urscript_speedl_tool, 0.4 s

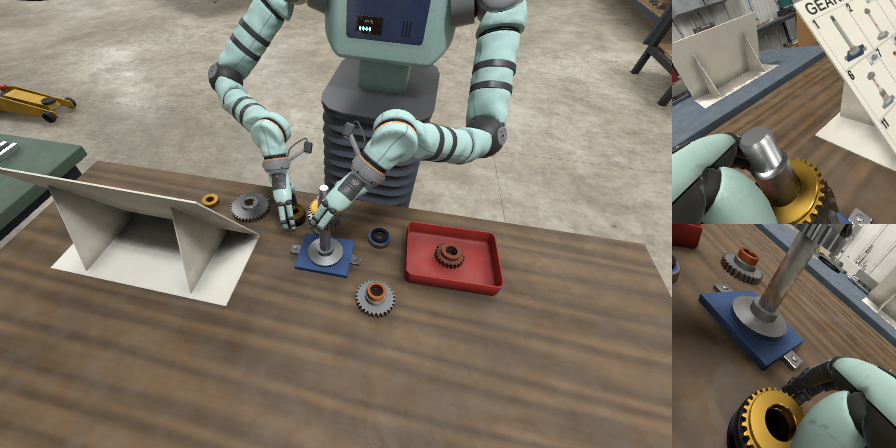R -103 608 559, 18 98 0, -1 0 -100, 74, tips 13 -4 104, 17 83 106, 3 83 106. L -18 483 443, -36 91 21, 51 0 86, 58, tips 12 -5 105, 18 -75 106, 3 -75 105. Base. Camera 625, 1 76 65, 100 -1 0

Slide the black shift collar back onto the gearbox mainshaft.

speedl(in_tool([0.000, 0.000, 0.000, 0.00, 0.00, 0.00]), a=5) # right
rq_move(21) # right
set_thumb([0.000, 0.000, 0.000]) # right
set_index([0.000, 0.000, 0.000]) # right
set_middle([0.000, 0.000, 0.000]) # right
speedl(in_tool([-0.068, 0.000, 0.143, 0.00, 0.01, 0.00]), a=5) # left
rq_move(120) # left
set_thumb([0.000, 0.000, 0.000]) # left
set_index([0.000, 0.000, 0.000]) # left
set_middle([0.000, 0.000, 0.000]) # left
set_base([0.000, 0.000, 0.000])
